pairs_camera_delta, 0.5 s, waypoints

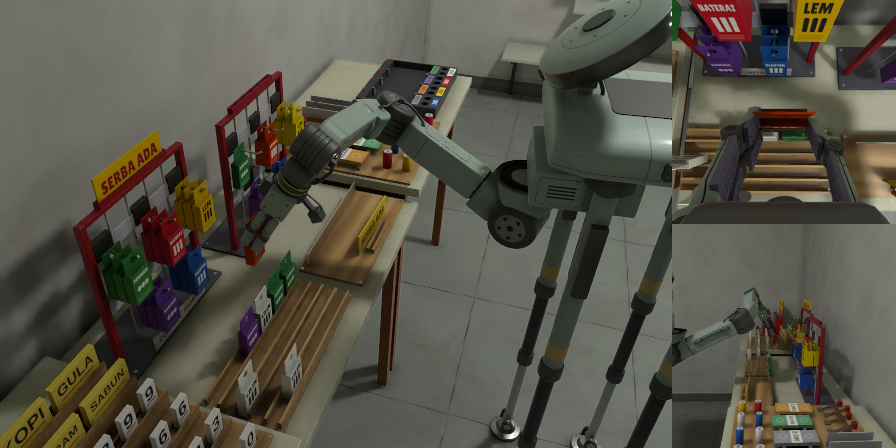R -152 17 1222, -47 60 65, 34 -55 76, 51. Base. Camera 1729, 0 -81 -59

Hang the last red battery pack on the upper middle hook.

position x=+39 y=-135 z=+141 rotation rx=+0.2 ry=+0.4 rz=-0.2 grip=-1 | base forward=+0 left=+0 turn_left=+0.0
